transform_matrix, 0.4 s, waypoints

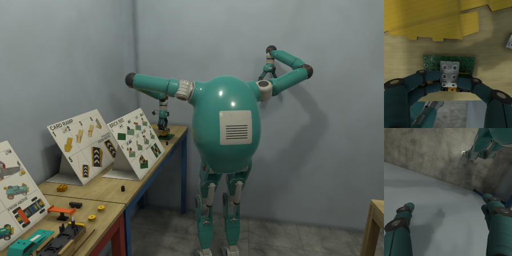R 294 -414 380, 0 1 -100, 0 100 1, 126, tips 0 -75 146, 12 74 147, -12 74 147. L 358 331 56, 0 0 -100, 90 -44 0, 25, tips 0 23 130, 12 -19 130, -12 -19 130. Base. Camera -1526 498 568, 95 -19 -26, -19 -98 2
right matrix: -1.000 -0.001 -0.001 0.294 -0.001 1.000 0.011 -0.414 0.001 0.011 -1.000 0.380; gripper: 0.126; thumb: 0.000 -0.075 0.146; index: 0.012 0.074 0.147; middle: -0.012 0.074 0.147
left matrix: 0.443 0.897 -0.002 0.358 0.897 -0.443 0.003 0.331 0.002 -0.003 -1.000 0.056; gripper: 0.025; thumb: 0.000 0.023 0.130; index: 0.012 -0.019 0.130; middle: -0.012 -0.019 0.130
base: 0.000 0.000 0.000

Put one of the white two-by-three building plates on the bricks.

right matrix: -1.000 -0.001 -0.002 0.294 -0.001 1.000 0.011 -0.414 0.002 0.011 -1.000 0.380
left matrix: 0.435 0.900 -0.004 0.358 0.900 -0.435 -0.006 0.332 -0.007 -0.001 -1.000 0.052; gripper: 0.010; thumb: 0.000 0.018 0.127; index: 0.012 -0.014 0.128; middle: -0.012 -0.015 0.129
